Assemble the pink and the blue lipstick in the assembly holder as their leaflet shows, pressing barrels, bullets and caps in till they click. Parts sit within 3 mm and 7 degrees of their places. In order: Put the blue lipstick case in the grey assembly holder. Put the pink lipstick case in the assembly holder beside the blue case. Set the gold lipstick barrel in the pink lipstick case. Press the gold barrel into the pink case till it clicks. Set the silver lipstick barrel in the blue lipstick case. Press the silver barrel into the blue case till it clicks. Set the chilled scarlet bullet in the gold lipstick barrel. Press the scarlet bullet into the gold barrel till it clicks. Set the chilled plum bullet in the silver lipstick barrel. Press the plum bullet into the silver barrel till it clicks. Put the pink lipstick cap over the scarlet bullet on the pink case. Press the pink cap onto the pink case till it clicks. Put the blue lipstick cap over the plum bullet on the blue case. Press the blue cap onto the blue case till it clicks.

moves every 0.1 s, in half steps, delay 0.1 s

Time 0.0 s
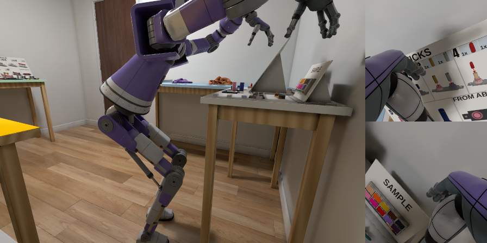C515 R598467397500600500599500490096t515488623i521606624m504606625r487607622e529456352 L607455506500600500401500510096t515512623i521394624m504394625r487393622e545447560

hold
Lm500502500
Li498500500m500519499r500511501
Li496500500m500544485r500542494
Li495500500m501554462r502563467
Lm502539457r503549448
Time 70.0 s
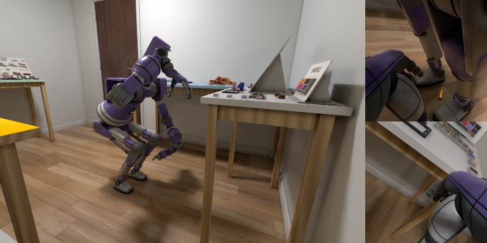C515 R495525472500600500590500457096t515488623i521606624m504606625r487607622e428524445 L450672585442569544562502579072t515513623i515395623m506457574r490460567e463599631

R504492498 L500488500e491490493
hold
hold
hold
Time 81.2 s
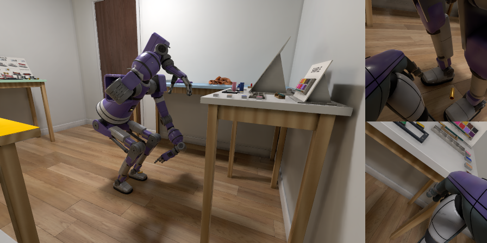C515 R495523472500600500590500457096t515488623i521606624m504606625r487607622e426520445 L455675578443570544561500580071t517512623i515394624m506457575r490460567e465597617

R502540500e509542495 L500540500e492548499
R498530500e507534495 L502532500e494540499
R496516502e504520498 L502518500e494524499
hold
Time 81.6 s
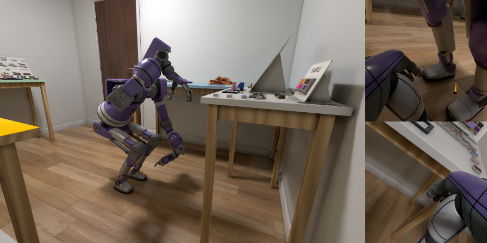C515 R495531472500600500590500457096t515488623i521606624m504606625r487607622e428529444 L455683578443569544561500580072t515512623i515394624m506456575r490460566e463606617

hold
hold
hold
L485512510502500500500
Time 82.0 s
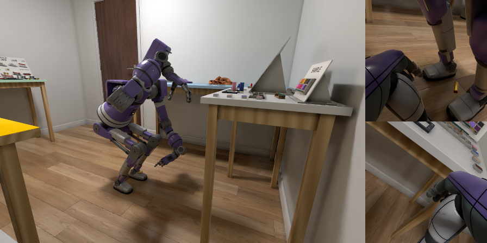C515 R495531472500600500590500457096t515488623i521606624m504606625r487607622e428529444 L455683578443569544561500580072t515512623i515394624m506456575r490460566e463607617

L471524524
L454534536502502500500
L447542541504502498500
L433548543504502498500
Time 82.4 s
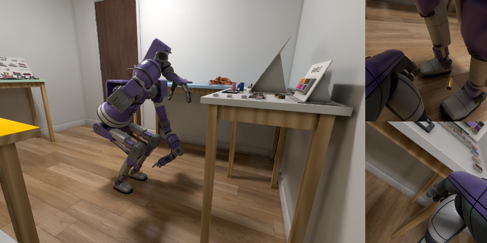C515 R495531472500600500590500457096t515488623i521606624m504606625r487607622e428529444 L446691585444569546561498579072t515512623i515394624m506456575r490460566e458608619

L424550541504502498500
L426546535504500498500
L437538526504500498500
L448528518
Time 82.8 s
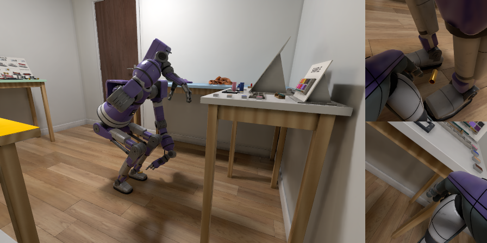C515 R495531472500600500590500457096t515488623i521606624m504606625r487607622e428529444 L431700593445568548562495579072t515512623i515394624m506456575r490460566e451608620

L461518511502502500500
L480508504
L494502501
hold
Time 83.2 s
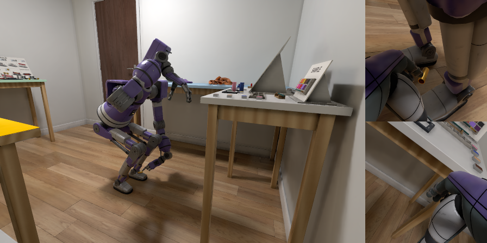C515 R495531472500600500590500457096t515488623i521606624m504606625r487607622e428529444 L426703594445568549562494578072t515512623i515394624m506456575r490460566e449609619

hold
hold
Le515498506
Le530496512
L502502500e536496512
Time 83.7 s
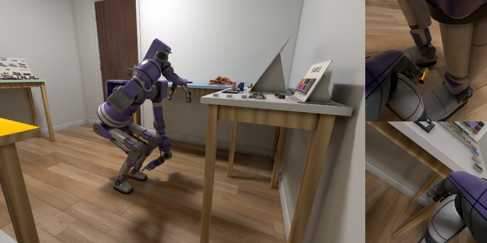C515 R495531472500600500590500457096t515488623i521606624m504606625r487607622e428529444 L425703594445568549562494578072t515512623i515394624m506456575r490460566e450609619

Le535496508
L500500500e535494506
Le535492504
Le534492500
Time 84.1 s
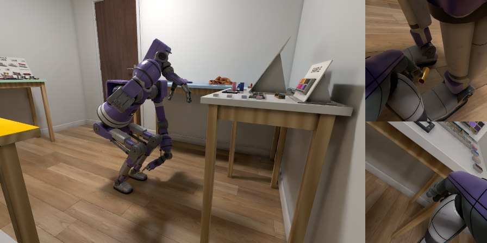C515 R495531472500600500590500457096t515488623i521606624m504606625r487607622e428529444 L426703594445568549563494578072t515512623i515394624m506456575r490460566e458608621

Le534492496
Le534492494
Le531492492
Le531492490
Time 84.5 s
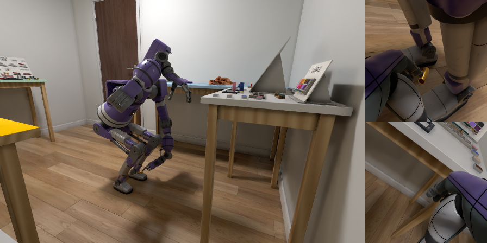C515 R495531472500600500590500457096t515488623i521606624m504606625r487607622e428529444 L426703594445568549562494578072t515512623i515394624m506456575r490460566e467606620

Le531492488
Le528492484
Le526492483
Le524494481
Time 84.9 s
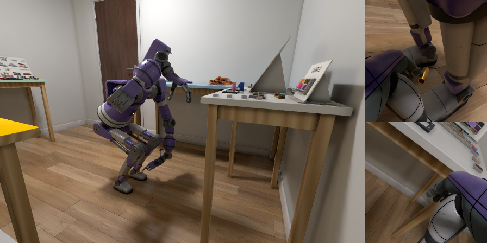C515 R495531472500600500590500457096t515488623i521606624m504606625r487607622e428529444 L426703594445568549562494578072t515512623i515394624m506456575r490460566e473604616

L496504502
L490508503
L490510503500498500500
L492510503
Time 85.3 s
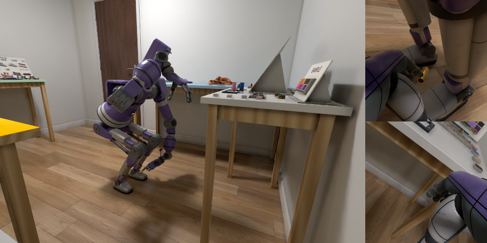C515 R495531472500600500590500457096t515488623i521606624m504606625r487607622e428529444 L424704595445568549562494578072t515512623i515394624m506456575r490460566e473604615

L494508503
L496506502
L500506498
L501504494
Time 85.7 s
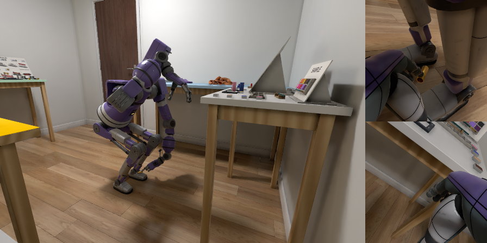C515 R495531472500600500590500457096t515488623i521606624m504606625r487607622e428529444 L424705595444568548562494579072t515512623i516394624m506456575r490460566e471605614

L503504490
L504504487
L505504489
L505504489i499501500
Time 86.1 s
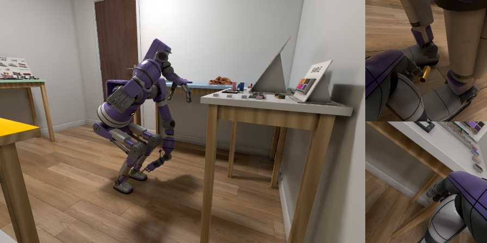C515 R495531472500600500590500457096t515488623i521606624m504606625r487607622e428529444 L424706592445568548562494579072t515512623i515394624m506456575r490460566e470606611

L505504489
L505502489
L503498494
L502494498i501499500
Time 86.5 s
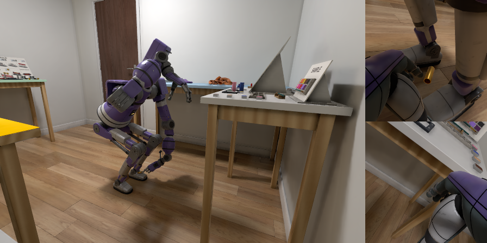C515 R495531472500600500590500457096t515488623i521606624m504606625r487607622e428529444 L425706590445568549562494578071t515512623i515395624m506456575r490460566e470606609

L500488500
L500484500
hold
L500496500
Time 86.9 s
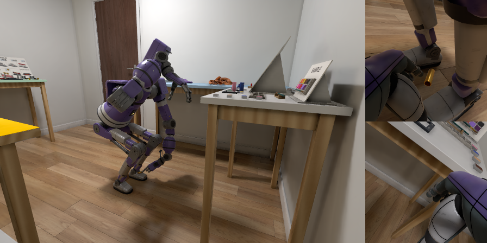C515 R495531472500600500590500457096t515488623i521606624m504606625r487607622e428529444 L425704590445568549562494578072t515512623i516394624m506456575r490460566e473605612

hold
hold
L503500510500508500500
L504500518500516500500
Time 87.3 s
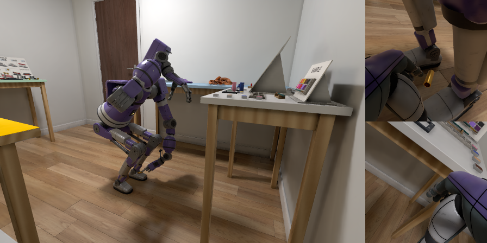C515 R495531472500600500590500457096t515488623i521606624m504606625r487607622e428529444 L425703590445568549562494578072t515512623i516394624m506456575r490460566e473604612

L498504516500512502500
L489508509
L489508505
L492508503
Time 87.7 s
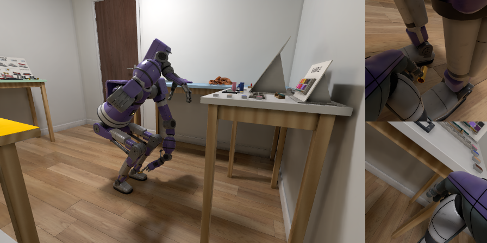C515 R495531472500600500590500457096t515488623i521606624m504606625r487607622e428529444 L425704593448567553567494574072t515512623i516394624m506456575r490460566e472605611

L494508503
L494508503
Li498501500
Li497501500
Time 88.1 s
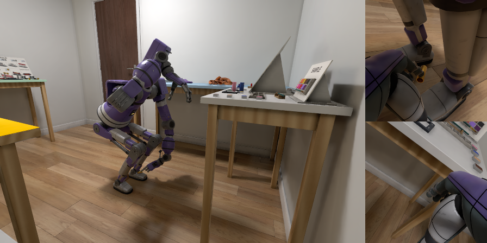C515 R495531472500600500590500457096t515488623i521606624m504606625r487607622e428529444 L423706594448567552567495574072t515512623i518394624m506456575r490460566e470606610

Li496501500
Li496501500
Li496502500
hold
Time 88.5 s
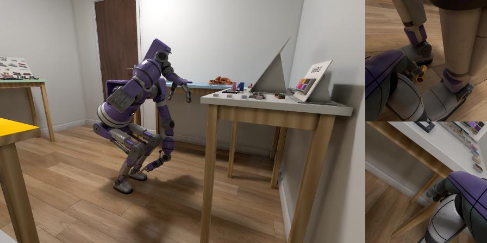C515 R495531472500600500590500457096t515488623i521606624m504606625r487607622e428529444 L423706594447567552567496574073t515512623i516393623m506456575r490460566e470606610

hold
Li497503501
Li497504501
hold
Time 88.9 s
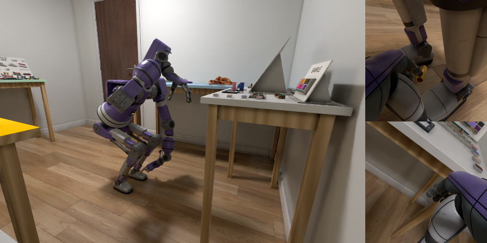C515 R495531472500600500590500457096t515488623i521606624m504606625r487607622e428529444 L423705593447567552567496574073t515512623i515393623m506456575r490460566e470606610

Li497505501
L505504505
L507504505
L509504505i498505501
L509504505
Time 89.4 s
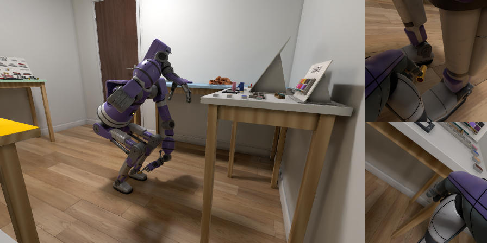C515 R495531472500600500590500457096t515488623i521606624m504606625r487607622e428529444 L424705594447567552567496574073t515512623i515393623m506456575r490460566e470606610

Li499506501
Li499507502
Li499509503
Li499510503
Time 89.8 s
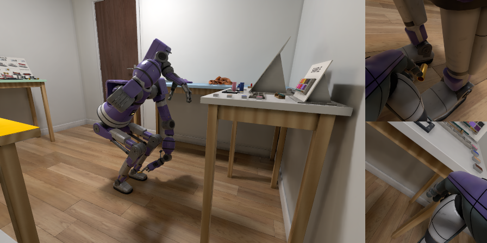C515 R495531472500600500590500457096t515488623i521606624m504606625r487607622e428529444 L425705594447567552567496574072t515512623i515394623m506456575r490460566e470606610

Li499512503
Li499512503
Li499511502
hold
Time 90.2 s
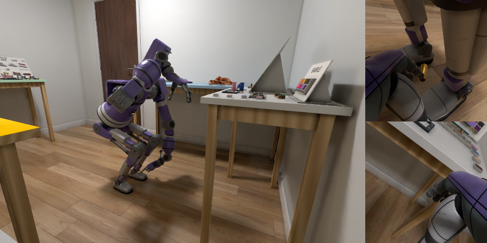C515 R495531472500600500590500457096t515488623i521606624m504606625r487607622e428529444 L425705594447567552567496574069t515512623i515399625m506456575r490460566e470606610

hold
Li500497500
Li500495499
Li500494498
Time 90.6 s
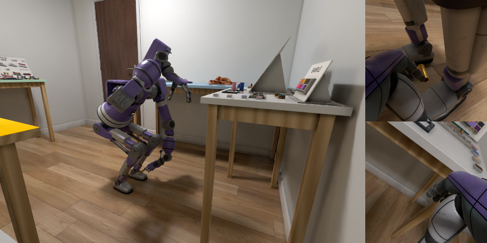C515 R495531472500600500590500457096t515488623i521606624m504606625r487607622e428529444 L425706594448567552567495574067t515512623i515404626m506456575r490460566e470606610

hold
hold
hold
Li500500501
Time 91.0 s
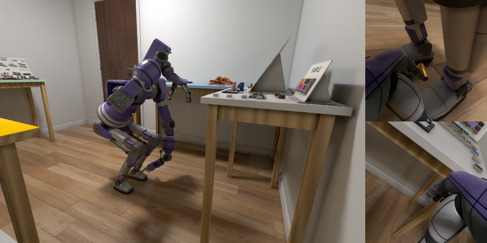C515 R495531472500600500590500457096t515488623i521606624m504606625r487607622e428529444 L425706594448567553567495574069t515512623i515400624m506456575r490460566e470606610

Li500502501
Li500503501
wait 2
Li500503500
Li500503501
Li500503501
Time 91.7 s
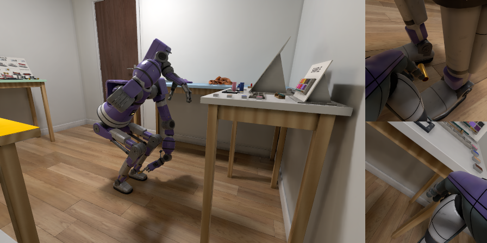C515 R495531472500600500590500457096t515488623i521606624m504606625r487607622e428529444 L425706594448567552567495574068t515512623i515401625m506456575r490460566e470606610

Li500504501
hold
hold
hold
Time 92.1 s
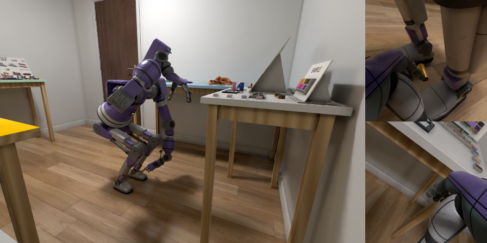C515 R495531472500600500590500457096t515488623i521606624m504606625r487607622e428529444 L425706594448567552567495574068t515512623i515402626m506456575r490460566e470606610

hold
hold
hold
Li501502500
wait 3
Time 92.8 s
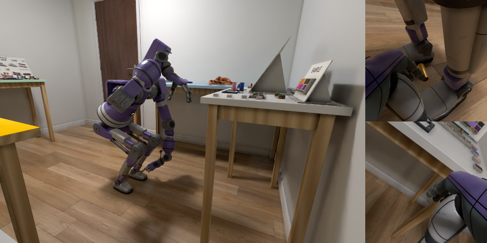C515 R495531472500600500590500457096t515488623i521606624m504606625r487607622e428529444 L425706594448567552567495574068t515512623i516402625m506456575r490460566e470606610

Li500503501
Li500504501
hold
Li500505501
hold
hold
hold
Li500505501
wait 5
Li501505501
hold
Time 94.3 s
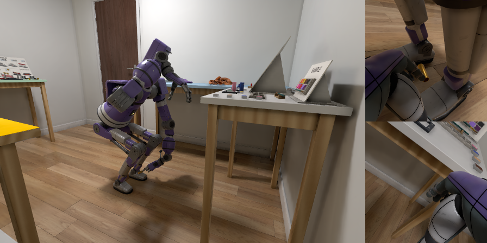C515 R495531472500600500590500457096t515488623i521606624m504606625r487607622e428529444 L425706594448567552567495574067t515512623i515404626m506456575r490460566e470606610

hold
Li500504501
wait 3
Li500503500
Li499502500
hold
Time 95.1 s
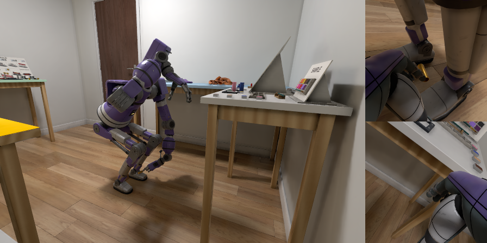C515 R495531472500600500590500457096t515488623i521606624m504606625r487607622e428529444 L425706594448567552567495574067t515512623i516404626m506456575r490460566e470606610

Li499502500
hold
hold
hold
hold
hold
Li500503501
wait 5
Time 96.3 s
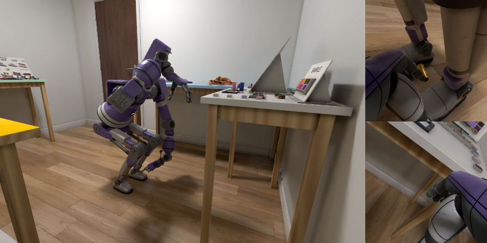C515 R495531472500600500590500457096t515488623i521606624m504606625r487607622e428529444 L425706594448567552567495574067t515512623i516404626m506456575r490460566e470606610

Li500502500
Li499502500
Li499501500
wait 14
Li500501500
hold
hold
hold
hold
Li500502500
Li500502501
Li500503501
hold
hold
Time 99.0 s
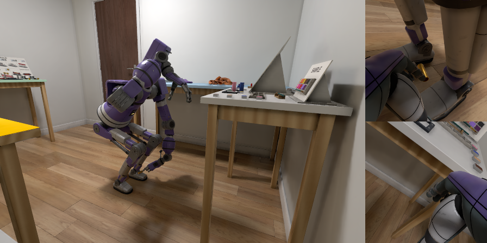C515 R495531472500600500590500457096t515488623i521606624m504606625r487607622e428529444 L425706594448567552567495574067t515512623i516404626m506456575r490460566e470606610

Li499502500
hold
Li499501500
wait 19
Li500501500
hold
hold
hold
hold
hold
hold
Li499502500
hold
Li499503501
hold
hold
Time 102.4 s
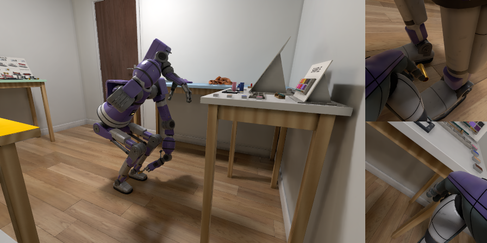C515 R495531472500600500590500457096t515488623i521606624m504606625r487607622e428529444 L425706594448567552567495574067t515512623i515404626m506456575r490460566e470606610

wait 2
Li500502500
Li500501500
hold
Li500501500
hold
Li499500500
hold
Li499501500
hold
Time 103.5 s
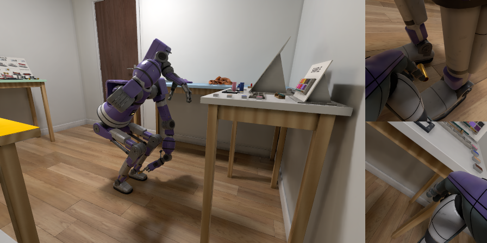C515 R495531472500600500590500457096t515488623i521606624m504606625r487607622e428529444 L425706594448567552567495574067t515512623i515403626m506456575r490460566e470606610

L498502500
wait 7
Li500502500
hold
Li500502501
hold
Li500503501
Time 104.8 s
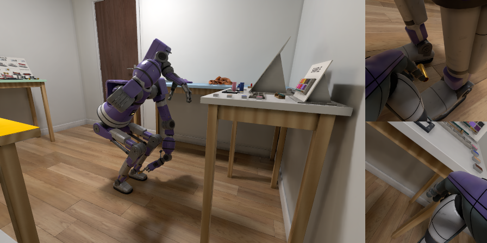C515 R495531472500600500590500457096t515488623i521606624m504606625r487607622e428529444 L425706594448567552567495574067t515512623i516404626m506456575r490460566e470606610

Li500502500
hold
Li500501500
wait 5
Li499501500
hold
hold
hold
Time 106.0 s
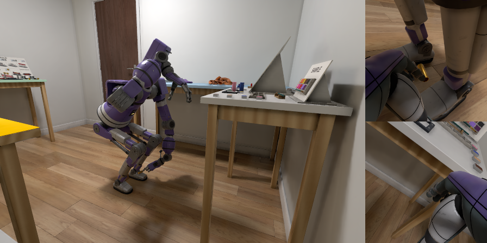C515 R495531472500600500590500457096t515488623i521606624m504606625r487607622e428529444 L425706594448567552567495574067t515512623i515404626m506456575r490460566e470606610

hold
hold
hold
hold
Li500502500
hold
hold
Li500502501
Li500503501
hold
hold
hold
hold
hold
hold
hold
Li499502500
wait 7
Li500503501
hold
hold
